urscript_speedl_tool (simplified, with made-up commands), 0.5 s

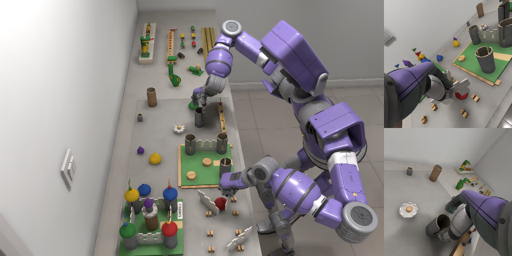R 22 1014 1194, 0 100 0, -48 0 88, 56, tips 15 11 125, 24 82 125, 6 82 125, -10 40 66. L 126 1018 708, -1 100 0, 95 1 -32, 0, tips 15 -41 125, 24 -54 125, 6 -55 125, -10 -40 59. Base. Camera 1976, -1 69 72, 100 2 0

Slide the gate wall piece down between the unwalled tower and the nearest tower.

right: speedl(in_tool([0.000, 0.000, 0.000, 0.00, 0.00, 0.00]), a=5)
right: rq_move(105)
right: set_thumb([0.000, 0.000, 0.000])
right: set_index([0.000, 0.000, 0.000])
right: set_middle([0.000, 0.000, 0.000])
right: set_ring([0.000, 0.000, 0.000])
left: speedl(in_tool([0.125, -0.129, -0.104, 0.03, 0.00, -0.27]), a=5)
left: rq_move(255)
left: set_thumb([0.000, 0.000, 0.000])
left: set_index([0.001, 0.002, 0.001])
left: set_middle([0.000, 0.000, 0.000])
left: set_ring([0.000, -0.002, -0.001])
set_base([0.000, 0.000, 0.000])
